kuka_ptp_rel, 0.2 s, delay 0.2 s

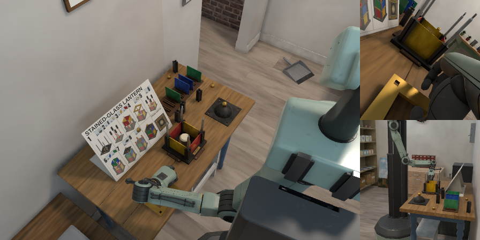R joints -102 13 76 -44 -107 106, 140 442 24, 16 -5 -99, 97 -19 17, 22, tips 22 28 129, 22 85 130, 8 52 89, -13 48 79. Torso joints 747. Base. Camera -389 135 1285, 56 25 -79, 42 -91 1

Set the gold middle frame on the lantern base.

PTP_REL {A1 0.02, A2 -0.19, A3 2.95, A4 -0.72, A5 -1.95, A6 -2.10}
GRIP(22.5)
